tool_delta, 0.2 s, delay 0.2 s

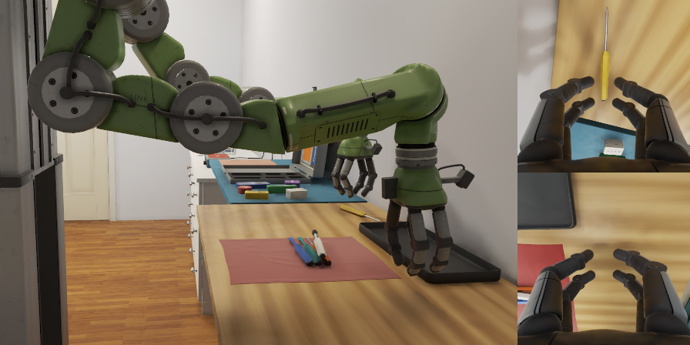R 251 247 717, 8 100 1, 18 0 -98, 28, tips 18 -22 147, 18 22 147, -18 22 147, -18 -22 147. L 261 249 1275, 0 100 0, -88 0 -47, 28, tips 18 22 146, 18 -22 146, -18 -22 146, -18 22 146. Base. Camera 312, 0 16 99, 100 -3 0

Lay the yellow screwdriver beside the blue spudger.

R500500500500500500501t500500500i500500500m500499500r500500500 L503501513501500500501t500500500i500500500m500500500r500500500 B500500500
